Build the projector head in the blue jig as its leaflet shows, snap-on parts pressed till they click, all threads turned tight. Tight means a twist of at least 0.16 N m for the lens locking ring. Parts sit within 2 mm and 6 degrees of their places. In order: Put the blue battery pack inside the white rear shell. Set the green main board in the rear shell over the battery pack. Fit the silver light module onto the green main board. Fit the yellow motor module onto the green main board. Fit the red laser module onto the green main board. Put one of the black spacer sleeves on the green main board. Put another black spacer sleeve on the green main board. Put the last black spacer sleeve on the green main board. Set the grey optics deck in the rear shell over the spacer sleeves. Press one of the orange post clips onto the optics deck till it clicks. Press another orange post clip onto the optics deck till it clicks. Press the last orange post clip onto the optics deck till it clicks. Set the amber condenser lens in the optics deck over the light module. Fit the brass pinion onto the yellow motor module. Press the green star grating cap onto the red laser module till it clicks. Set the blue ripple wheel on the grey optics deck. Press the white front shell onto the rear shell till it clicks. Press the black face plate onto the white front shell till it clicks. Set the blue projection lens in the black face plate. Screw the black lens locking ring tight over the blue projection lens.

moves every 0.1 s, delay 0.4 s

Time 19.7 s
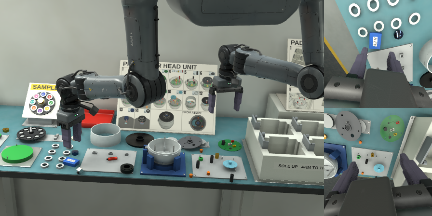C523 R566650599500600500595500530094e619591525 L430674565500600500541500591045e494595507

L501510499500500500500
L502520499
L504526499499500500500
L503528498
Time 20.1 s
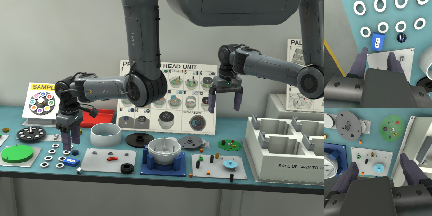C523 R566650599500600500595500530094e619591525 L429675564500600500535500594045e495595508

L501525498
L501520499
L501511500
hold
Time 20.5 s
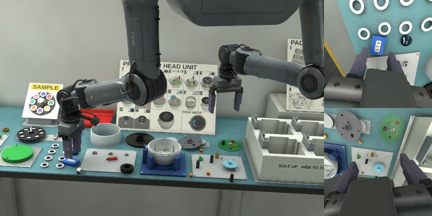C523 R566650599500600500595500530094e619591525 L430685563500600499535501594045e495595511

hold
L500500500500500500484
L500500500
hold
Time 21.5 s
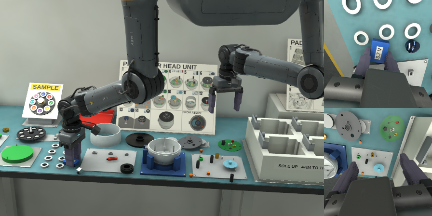C523 R566650599500600500595500530094e618591525 L431692563500600499535501594033e493595514

L502477500500501500500
L511470501500511500500
L522469503500523500500
L534476504500535500500
L543483505500544499500
L547486505500548499500
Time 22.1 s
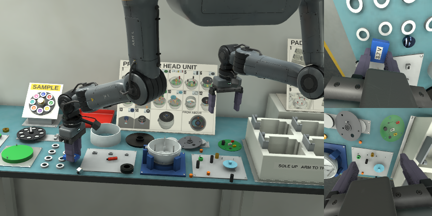C523 R566650599500600500595500530094e618591525 L431685563500600500538501593033e495595511

L546487505500549499500
L546488505500549499500
L547487506500549500500
L547487506500549500500
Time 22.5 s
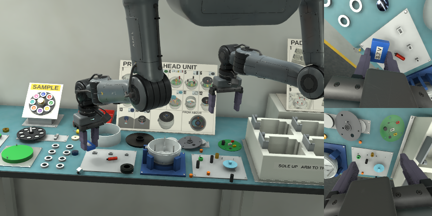C523 R566650599500600500595500530094e618591525 L447675565500600500581501558033e498593497

L546487505500548499500
L546487506500548499500
L547487506500549499500
L546487506500549499500
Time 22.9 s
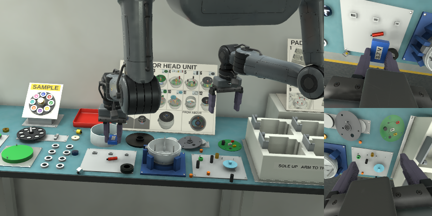C523 R566650599500600500595500530094e618591525 L468669567499600500599501487033e492591483

L547488506500548499500
L546494506500547500500
L542504506500544500500
L526524504500529499500
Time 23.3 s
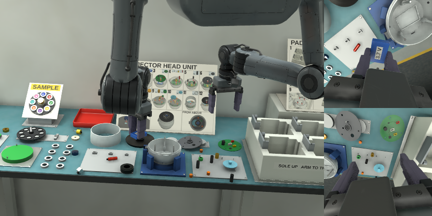C523 R566650599500600500595500530094e618591525 L492662568500600500557500418033e480590481

L511541502500512499500
L501540500
L498529501
L499517501
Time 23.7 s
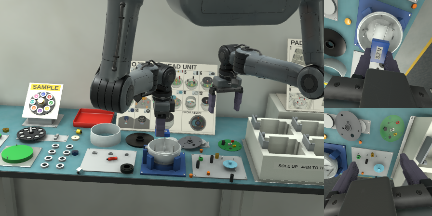C523 R566650599500600500595500530094e619591525 L509665570500600500500500400033e473592490

L499507500
L499502500
hold
hold
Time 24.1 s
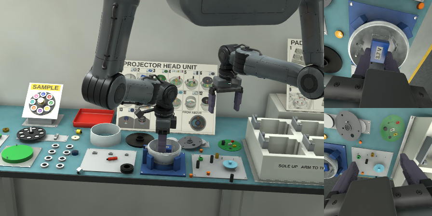C523 R566650599500600500595500530094e619591525 L509678570500600500497500400033e469592496

L500504500
L499508500
L499509500
L500507500
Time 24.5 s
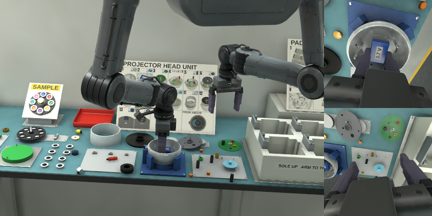C523 R566650599500600500595500530094e619591525 L509679570500600500498500400033e468593497

L500505500
L500504500
hold
hold
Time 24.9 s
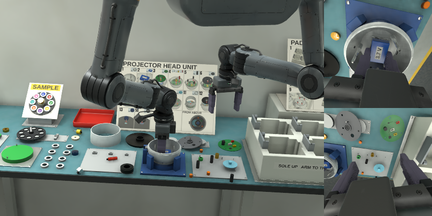C523 R566650599500600500595500530094e619591525 L509682570500600500498500400033e468593498

hold
L500500500500500500510
L500500500500500500508
hold
hold
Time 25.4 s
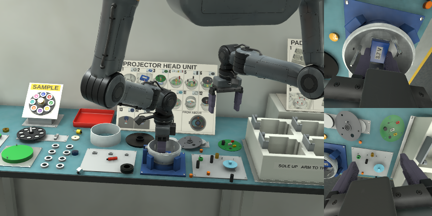C523 R566650599500600500595500530094e619591525 L509684570500600500498500400033e468593499

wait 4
L500489500
R500502501500500500460 L500476500
R502509504500496500460 L500462500
R504517509500492500460 L497455500500496500500
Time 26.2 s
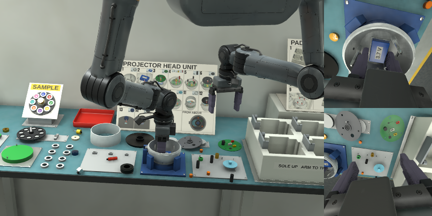C523 R566650599500600500595500530094e618591525 L509684570500600500498500400041e468593499

R506530514500489500500 L483464498500480500500
R507541517501486500500 L469478495500464500500
R507546518501485500460 L462487493500455500500
R508544518501485500460 L460492493499452500500
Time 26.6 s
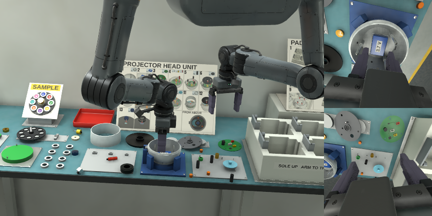C523 R567652600500600500594500533094e618591525 L509674570500600500498500400041e470592495

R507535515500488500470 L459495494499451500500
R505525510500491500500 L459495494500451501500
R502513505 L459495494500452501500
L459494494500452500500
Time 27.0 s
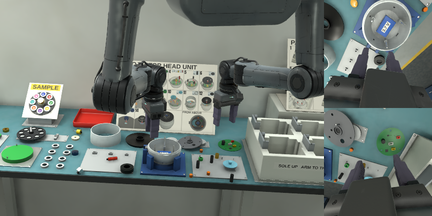C523 R570669607500600500586500551058e612593529 L497662569500600501544501410041e478590482

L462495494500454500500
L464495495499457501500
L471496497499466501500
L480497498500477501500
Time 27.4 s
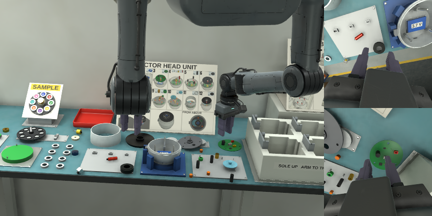C523 R572680611500600500578500563028e611594536 L477659566500600500596500473041e492589478

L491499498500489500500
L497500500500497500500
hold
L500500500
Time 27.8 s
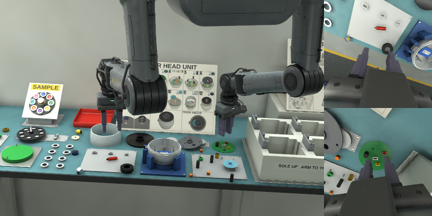C523 R572680611500600500578500562028e611594536 L464657564500600500596500527041e496589481

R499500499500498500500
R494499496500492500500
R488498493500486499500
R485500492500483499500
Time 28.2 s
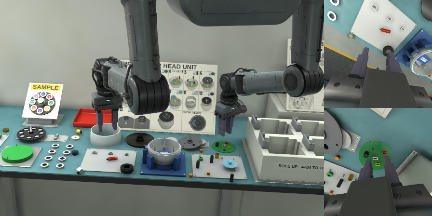C523 R572680611500600500578500562028e611594536 L461657564500600500593500537041e497590482

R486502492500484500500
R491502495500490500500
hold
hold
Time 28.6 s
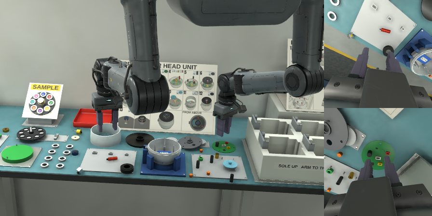C523 R569680610501600500570500571028e612594536 L461657564500600500593500536041e497590482

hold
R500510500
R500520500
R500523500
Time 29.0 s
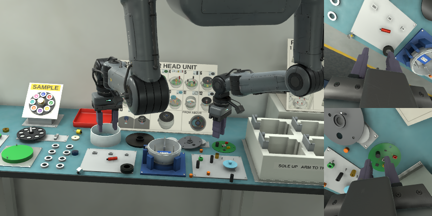C523 R565680608501600500558499581028e614594538 L461657564500600500593500536041e497590482

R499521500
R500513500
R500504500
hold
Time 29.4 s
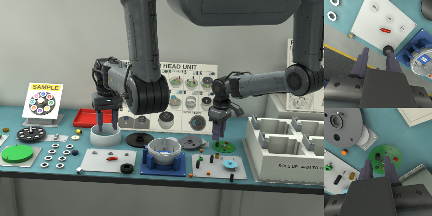C523 R565685608501600500559499581028e613594540 L461657564500600500593500536041e497590482

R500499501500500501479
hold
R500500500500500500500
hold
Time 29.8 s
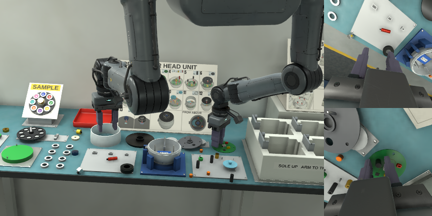C523 R565691608501600500559499581028e612594542 L461657564500600500593500536041e497590482

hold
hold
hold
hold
